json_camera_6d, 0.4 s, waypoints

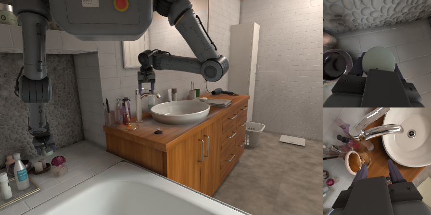R -90 -95 1082, -6 79 61, 98 -8 20, 60. L -665 249 1066, -26 69 67, 87 -14 48, 60. Base. Camera 544, -3 -97 -23
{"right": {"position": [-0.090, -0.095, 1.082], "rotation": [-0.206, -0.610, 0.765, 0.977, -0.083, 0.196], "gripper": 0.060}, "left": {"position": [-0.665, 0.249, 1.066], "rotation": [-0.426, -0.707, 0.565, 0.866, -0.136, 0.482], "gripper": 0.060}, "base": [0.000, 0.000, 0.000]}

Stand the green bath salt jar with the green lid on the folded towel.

{"right": {"position": [-0.090, -0.095, 1.082], "rotation": [-0.206, -0.610, 0.765, 0.977, -0.083, 0.196], "gripper": 0.060}, "left": {"position": [-0.599, 0.114, 1.031], "rotation": [-0.424, -0.709, 0.563, 0.866, -0.136, 0.481], "gripper": 0.050}, "base": [0.000, 0.000, 0.000]}
